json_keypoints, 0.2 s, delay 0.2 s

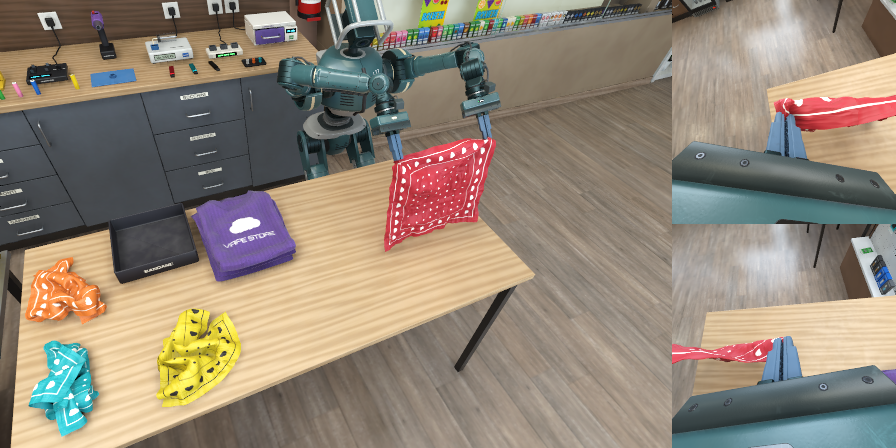R 650 -166 396, 69 -1 -72, 9 -99 10, 2. L 662 160 399, 70 0 -71, -35 -88 -34, 2. Base. Camera 1435 -786 1102, -61 34 -72, 43 90 6
{"right": {"points": [567.4, -165.1, 483.1, 649.4, -155.1, 395.4, 651.4, -176.8, 397.5]}, "left": {"points": [578.3, 160.7, 484.8, 658.4, 150.6, 395.3, 666.1, 170.0, 402.8]}, "base": [0.0, 0.0, 0.000]}

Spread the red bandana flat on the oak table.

{"right": {"points": [546.7, -164.7, 444.9, 623.6, -156.1, 352.6, 625.5, -176.0, 354.6]}, "left": {"points": [559.3, 161.7, 446.1, 633.9, 152.3, 352.0, 641.5, 169.6, 358.5]}, "base": [0.0, -0.1, 0.000]}
